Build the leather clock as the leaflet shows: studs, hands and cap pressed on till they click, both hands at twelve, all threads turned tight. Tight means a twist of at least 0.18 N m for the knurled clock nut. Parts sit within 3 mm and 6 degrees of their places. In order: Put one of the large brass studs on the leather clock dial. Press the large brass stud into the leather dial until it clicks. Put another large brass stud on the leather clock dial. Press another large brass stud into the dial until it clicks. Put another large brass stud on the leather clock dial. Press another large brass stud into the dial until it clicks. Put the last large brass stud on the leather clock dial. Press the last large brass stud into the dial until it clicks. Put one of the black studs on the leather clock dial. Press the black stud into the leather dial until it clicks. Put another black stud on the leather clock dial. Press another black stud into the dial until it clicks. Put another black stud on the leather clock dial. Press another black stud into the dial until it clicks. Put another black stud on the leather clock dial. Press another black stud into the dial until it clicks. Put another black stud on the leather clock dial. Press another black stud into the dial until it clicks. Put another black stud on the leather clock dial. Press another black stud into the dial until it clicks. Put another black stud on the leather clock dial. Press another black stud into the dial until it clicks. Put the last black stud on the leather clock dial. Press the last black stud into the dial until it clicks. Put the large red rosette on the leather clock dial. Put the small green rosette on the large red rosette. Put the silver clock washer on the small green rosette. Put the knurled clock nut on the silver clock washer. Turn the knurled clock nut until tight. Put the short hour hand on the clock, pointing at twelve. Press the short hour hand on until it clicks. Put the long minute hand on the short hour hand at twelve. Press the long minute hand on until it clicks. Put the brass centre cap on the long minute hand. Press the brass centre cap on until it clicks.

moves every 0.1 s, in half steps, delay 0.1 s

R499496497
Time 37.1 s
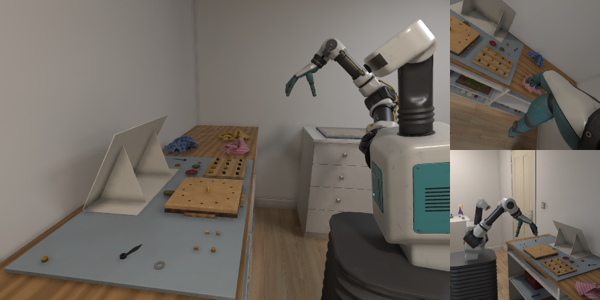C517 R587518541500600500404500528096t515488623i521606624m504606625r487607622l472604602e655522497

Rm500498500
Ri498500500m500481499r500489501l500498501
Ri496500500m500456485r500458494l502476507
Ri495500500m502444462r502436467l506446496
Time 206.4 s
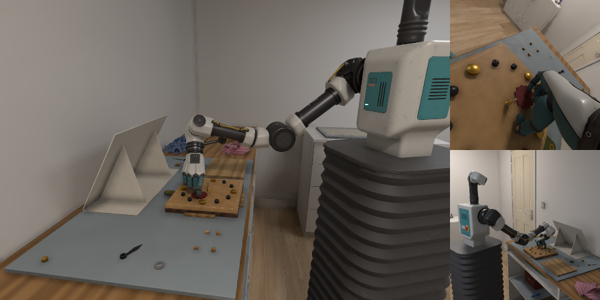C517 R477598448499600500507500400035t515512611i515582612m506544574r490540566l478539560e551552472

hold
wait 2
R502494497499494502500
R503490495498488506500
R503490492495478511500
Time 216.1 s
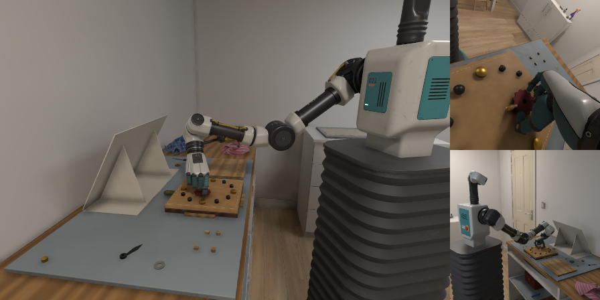C517 R480595446500600500524500403031t515515610i515579611m506545566r490541559l479541553e549550469

R504456501r499501498
R508466510500504500500m500500498l500501498
R514480519500510500500r500501498
R518492527500512500500
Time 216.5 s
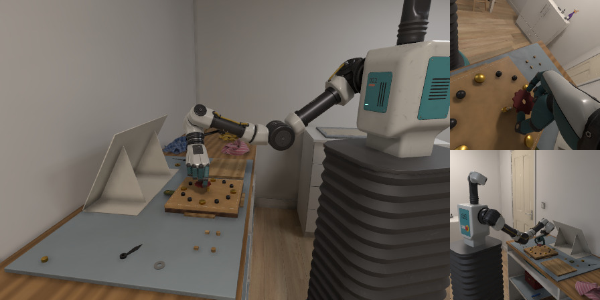C517 R481588447500600500522500402031t515515610i516579612m507545563r490542557l478542551e549550470

R520498528500514500500
R518498524500512500500
R514498519500510500500
R508498510
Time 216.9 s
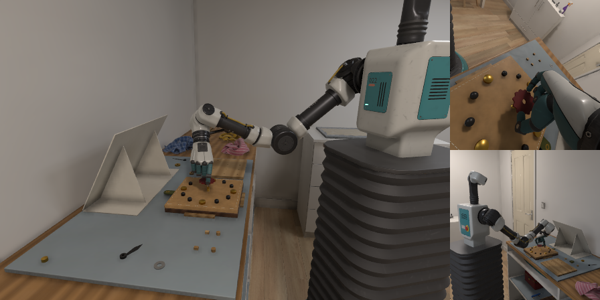C517 R483588452500600500514500401031t515515610i516579612m507545563r490543556l478542551e554556476

R505498503
hold
hold
hold
R503510499500502500500
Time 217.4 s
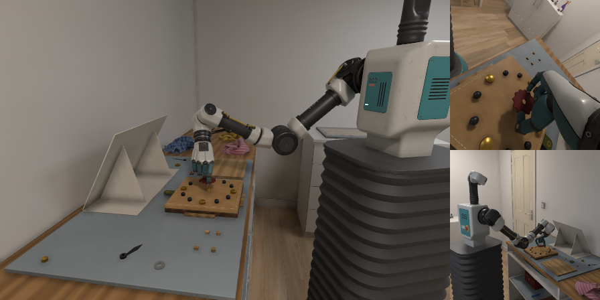C517 R484588453500600500512500401031t515515610i516579612m507545563r490543556l478542551e555557477

R503524499500504500500
R503530499
R501524498
R501520498
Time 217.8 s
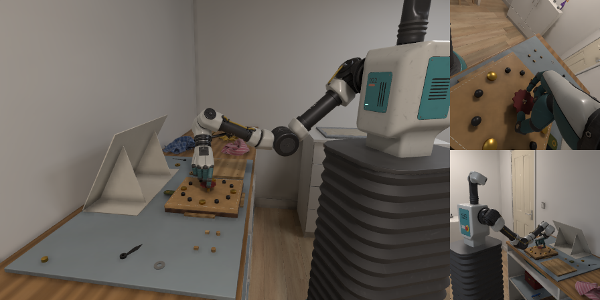C517 R484592453500600500510500401031t515515610i516579612m507545563r490543556l478542551e556558477

R502518497
R504518498
R503518499
hold
